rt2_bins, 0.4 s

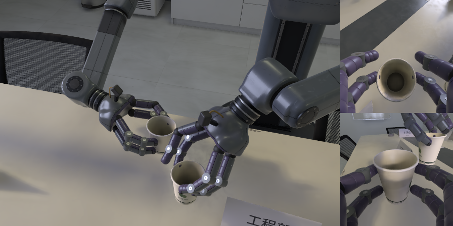R 644 -360 110, 26 94 -21, 97 -26 0, 59, tips 22 -39 176, 22 39 176, -22 35 175, -22 -35 175. L 790 -263 173, 45 -54 -71, -76 -64 0, 63, tips 22 41 176, 22 -41 175, -22 -41 176, -22 41 176. Camera 1202 -185 773, -69 -18 -70, -25 97 0

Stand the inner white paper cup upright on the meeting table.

0 128 128 128 128 128 128 180 128 128 128 128 128 128 128 128 128 128 128 128 134 133 82 127 128 157 149 128 128 128 128 128 128 128 128 128 128 128 128
